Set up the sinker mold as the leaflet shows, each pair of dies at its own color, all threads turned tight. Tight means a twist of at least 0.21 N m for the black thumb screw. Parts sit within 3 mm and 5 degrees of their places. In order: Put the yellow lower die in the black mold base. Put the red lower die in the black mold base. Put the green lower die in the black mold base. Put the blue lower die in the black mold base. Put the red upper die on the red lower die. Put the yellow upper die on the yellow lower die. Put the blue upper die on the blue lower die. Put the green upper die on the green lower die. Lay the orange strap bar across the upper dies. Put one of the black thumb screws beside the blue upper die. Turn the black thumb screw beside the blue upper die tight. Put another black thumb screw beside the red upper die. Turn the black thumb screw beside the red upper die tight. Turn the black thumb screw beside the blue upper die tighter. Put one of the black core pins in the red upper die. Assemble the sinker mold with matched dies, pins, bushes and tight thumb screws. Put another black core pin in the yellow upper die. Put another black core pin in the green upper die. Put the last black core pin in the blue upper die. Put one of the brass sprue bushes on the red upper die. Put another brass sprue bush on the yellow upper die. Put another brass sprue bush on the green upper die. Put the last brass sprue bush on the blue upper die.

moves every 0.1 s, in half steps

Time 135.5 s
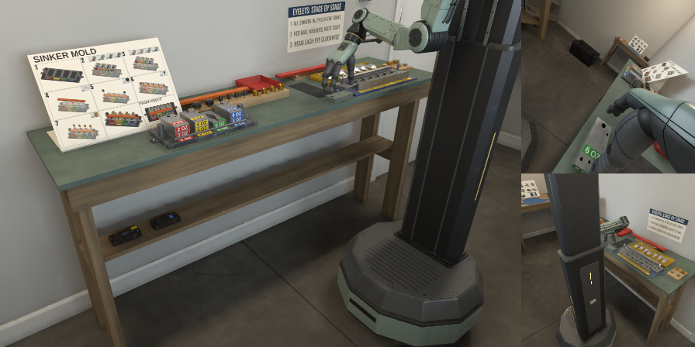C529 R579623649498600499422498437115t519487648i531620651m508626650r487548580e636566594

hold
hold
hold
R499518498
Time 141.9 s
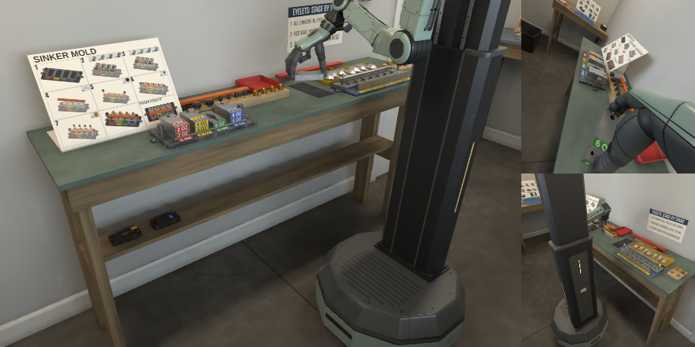C529 R542606629499600500401499488103t519493649i531615650m508615650r487552567e612568565

B553500500
B556500500
B558500500
B561500501
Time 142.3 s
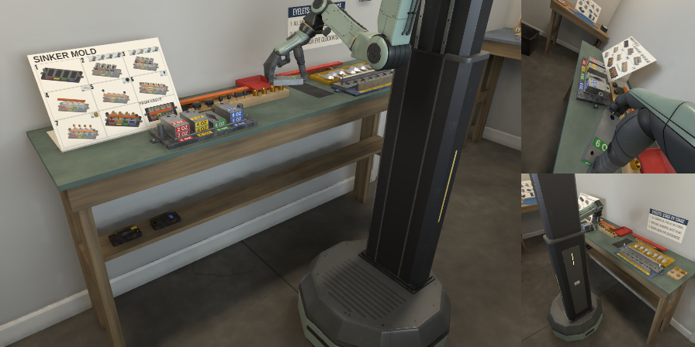C529 R522606614499600500401499488103t519493649i531615650m508615650r487552567e592568550

B562500501
B563500500
B564500500
B565500500
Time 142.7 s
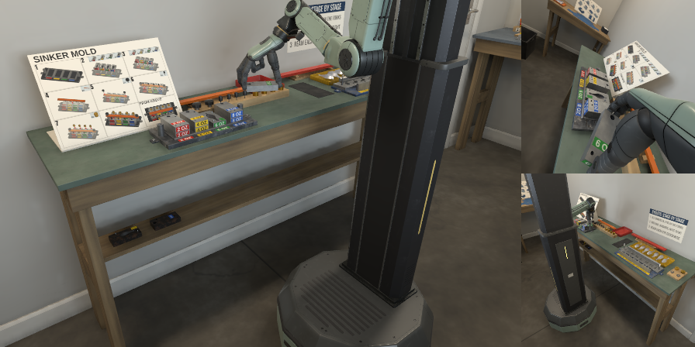C529 R498606598499600500401499487103t519493649i531615650m508615650r487552567e569568534

B565500500
B564500500
Rt503537503i498478501m499481499 B563500500
B562500500
